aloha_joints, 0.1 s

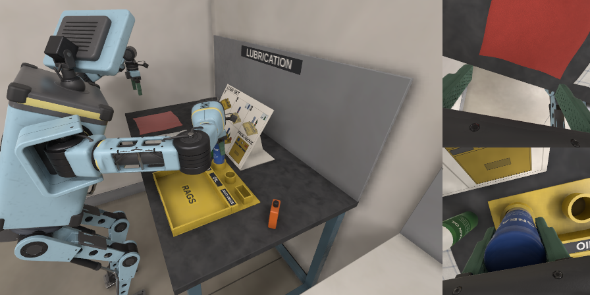R joints 121 38 -90 95 -98 86 -116, 578 -198 100, 18 -2 -98, -12 -99 -1, 50. L joints 106 79 -53 104 94 -115 26, 422 481 212, -1 0 -100, 0 -100 0, 110. Torso joints 381. Base. Camera 148 -901 629, 45 72 -53, 84 -54 -1
[1.857, 1.374, -0.924, 1.819, 1.640, -2.008, 0.446, 1.00, 2.105, 0.671, -1.575, 1.664, -1.706, 1.499, -2.024, 0.46, 0.381, 0.000, 0.000, 0.000]

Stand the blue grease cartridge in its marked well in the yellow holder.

[1.857, 1.374, -0.924, 1.819, 1.640, -2.007, 0.446, 1.00, 2.096, 0.671, -1.578, 1.664, -1.714, 1.491, -2.023, 0.36, 0.381, 0.000, 0.000, 0.000]
